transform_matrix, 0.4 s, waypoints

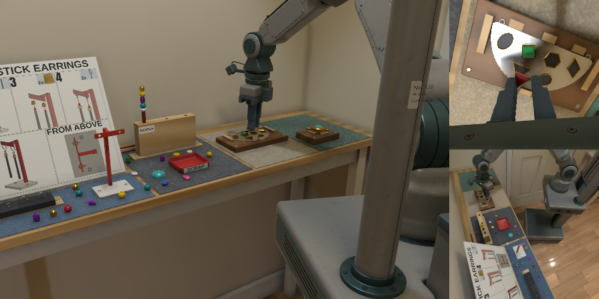R 621 155 62, 3 3 -100, 76 -65 0, 17. Camera -543 446 455, 92 -16 -37, -17 -98 1
matrix: 0.653 0.756 0.029 0.621 0.756 -0.654 0.030 0.155 0.041 0.002 -0.999 0.062; gripper: 0.017

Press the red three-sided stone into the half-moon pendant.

matrix: 0.667 0.745 0.030 0.620 0.744 -0.667 0.028 0.156 0.041 0.004 -0.999 0.046; gripper: 0.000
